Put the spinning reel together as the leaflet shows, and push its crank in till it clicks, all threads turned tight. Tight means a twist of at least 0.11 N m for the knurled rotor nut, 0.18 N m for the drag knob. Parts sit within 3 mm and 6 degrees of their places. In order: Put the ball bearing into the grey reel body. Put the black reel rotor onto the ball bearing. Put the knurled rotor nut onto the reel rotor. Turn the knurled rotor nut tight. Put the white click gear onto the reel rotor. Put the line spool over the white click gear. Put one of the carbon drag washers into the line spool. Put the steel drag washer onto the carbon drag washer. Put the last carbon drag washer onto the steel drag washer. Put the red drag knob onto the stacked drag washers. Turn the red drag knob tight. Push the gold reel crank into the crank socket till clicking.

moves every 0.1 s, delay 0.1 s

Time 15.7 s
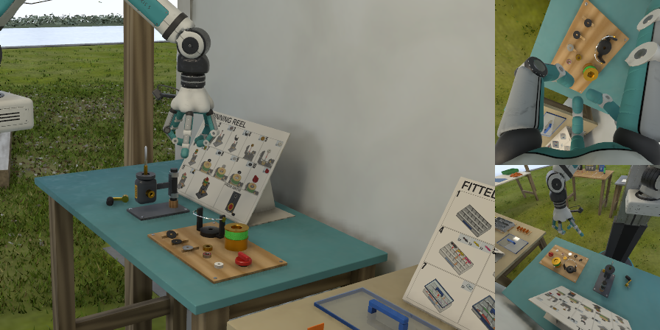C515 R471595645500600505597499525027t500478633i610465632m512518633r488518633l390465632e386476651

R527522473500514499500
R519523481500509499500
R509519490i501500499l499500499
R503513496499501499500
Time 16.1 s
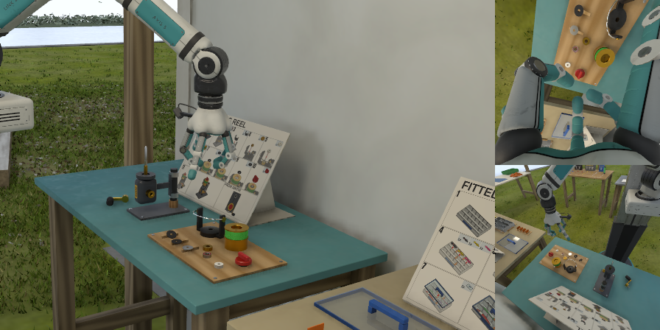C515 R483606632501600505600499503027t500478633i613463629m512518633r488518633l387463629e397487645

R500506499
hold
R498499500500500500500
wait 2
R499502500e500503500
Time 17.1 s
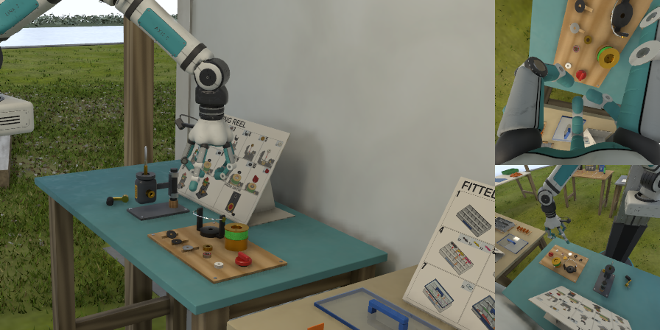C515 R484612631501600504600499503027t500478633i611464631m512518633r488518633l389464631e399493644

R498524500e501522500
R498522500e500522500
R499521500e500522500
R499519500e500521500
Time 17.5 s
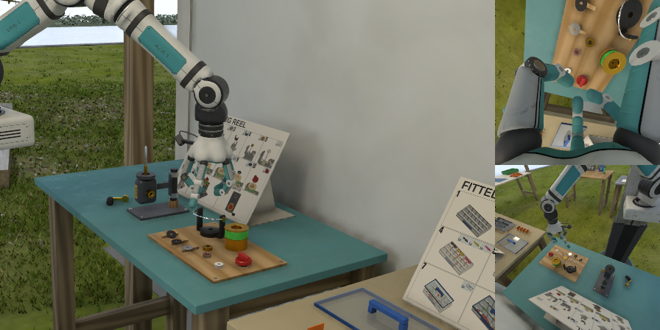C515 R484622631501600504600499503027t500478633i611464631m512518633r488518633l389464631e400502644

R498519500e500520500
R498518500e499519500
R499519500e500520500
R499518500e500520500
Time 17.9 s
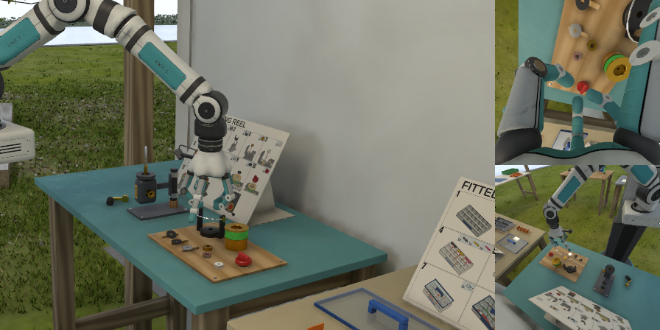C515 R484631631501600504600499503027t500478633i611464631m512518633r488518633l389464631e400511644

R499519500e500520500
R498519500e500520500
R498518500e500520500
R499519500e500520500
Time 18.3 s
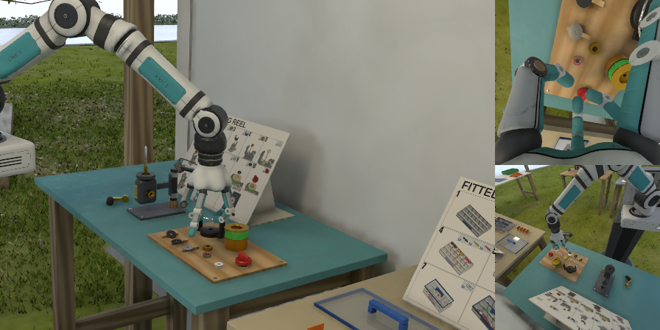C515 R484640631501600504600499503027t500478633i611464631m512518633r488518633l389464631e400520644

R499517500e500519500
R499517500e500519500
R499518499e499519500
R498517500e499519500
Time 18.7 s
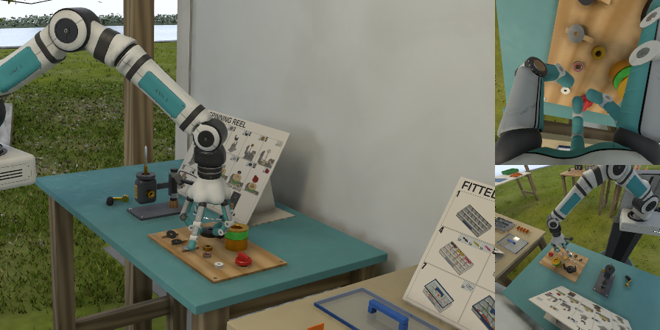C515 R484648631501600504600499503027t500478633i611464631m512518633r488518633l389464631e400528644

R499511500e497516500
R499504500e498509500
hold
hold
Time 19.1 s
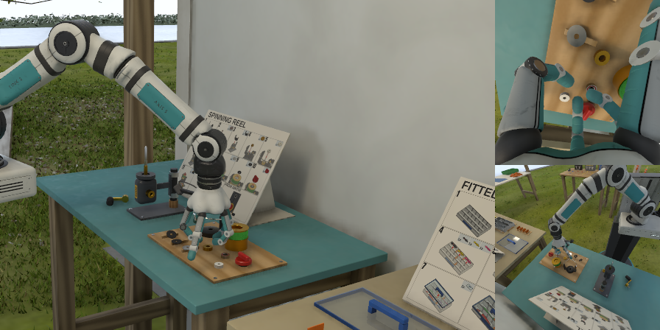C515 R484653631501600504600499503027t500478633i611464631m512518633r488518633l389464631e399534644

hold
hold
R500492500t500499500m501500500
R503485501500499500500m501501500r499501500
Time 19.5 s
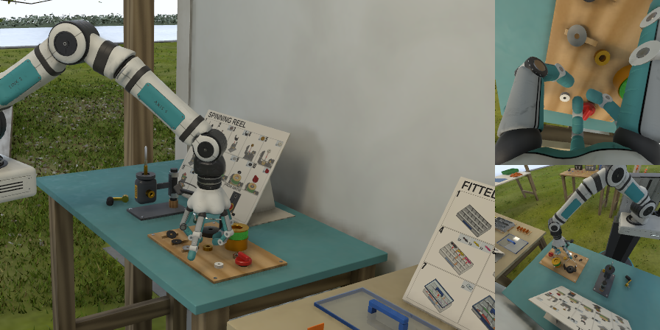C515 R484653631501600504600499503027t500478633i611464631m512518633r488518633l389464631e399534644

R511481501500494500500
R519483502499488500500t500499500
R525488502498484500500
R528493503498482500500
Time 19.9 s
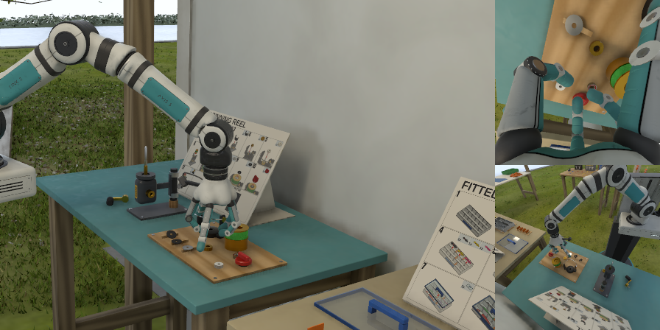C515 R487647631501600504600499509029t500478633i611464631m513518633r487518633l389464631e400535645

R528499503499482500500
R527504503499483499500
R524511502498483499500
R519516502498484499500
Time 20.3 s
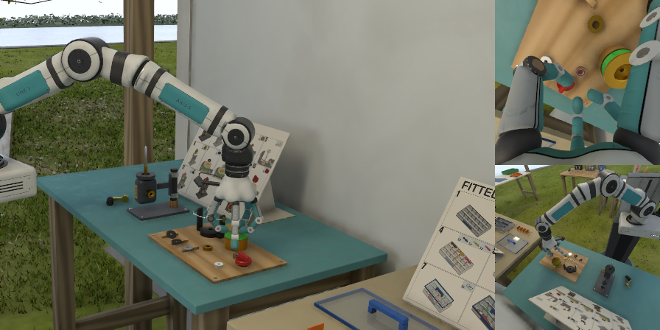C515 R501646632500600502593500537030t500477633i611464631m513519633r487519633l389464631e407546645

R510516501499488499500
R503511500500494499500
R500505500500498499500
R499501500
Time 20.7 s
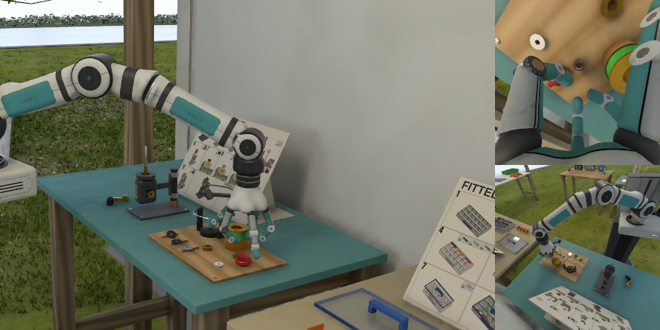C515 R507652632500600500585500553030t500477633i611464631m513519633r487519633l389464631e412554645

hold
hold
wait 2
R498498500
hold
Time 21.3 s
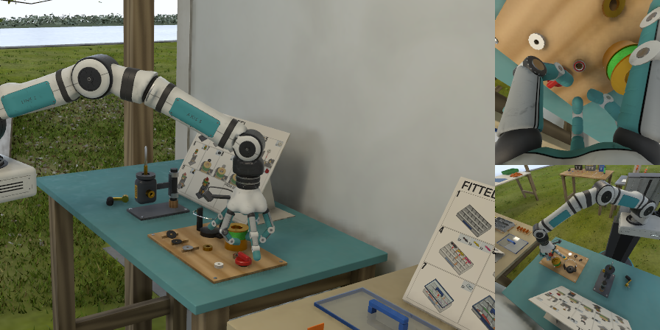C515 R507653632500600500585500553030t500477633i611464631m513519633r487519633l389464631e412554645

R498498500
hold
hold
R493498501500506500500
R488499501500513500500
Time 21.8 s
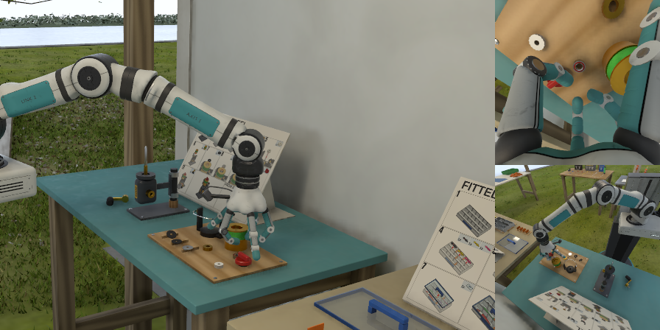C515 R507653632500600500585500553030t500477633i611464631m513519633r487519633l389464631e412554645

R487501502500515500500
R489503502500513500500
R493502501500508500500
hold
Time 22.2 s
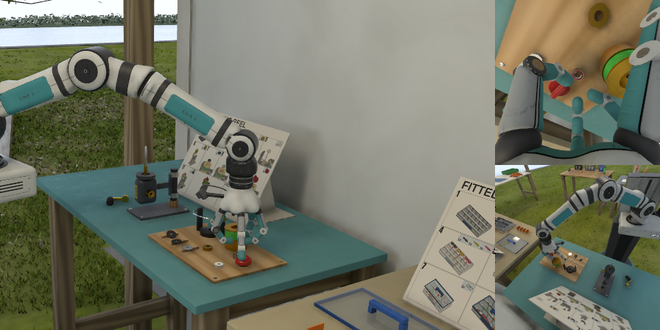C515 R502654633500600500593500536030t500477633i611464631m513519633r487519633l389464631e410550646

hold
hold
R500505500
R501513500
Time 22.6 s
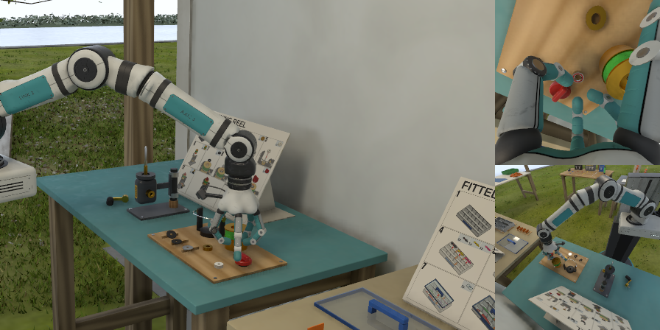C515 R502654633500600500594500533030t500477633i611464631m513519633r487519633l389464631e409549646

R500519500
R499520500500499500500
R499515500
R499509500
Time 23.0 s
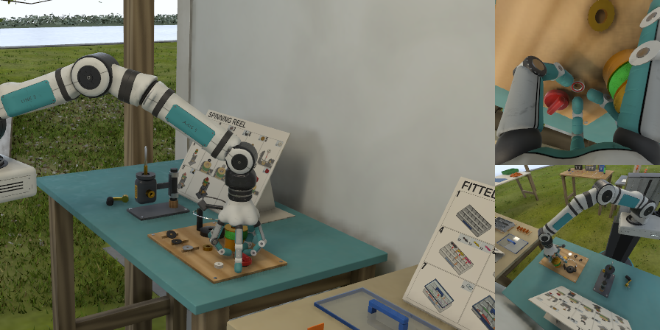C515 R502662633500600500594500534030t500477633i611464631m513519633r487519633l389464631e412554646

R499503500500500499500
hold
hold
Rt500502500m499499500r501499500
Rt500505500m497496500r503496500
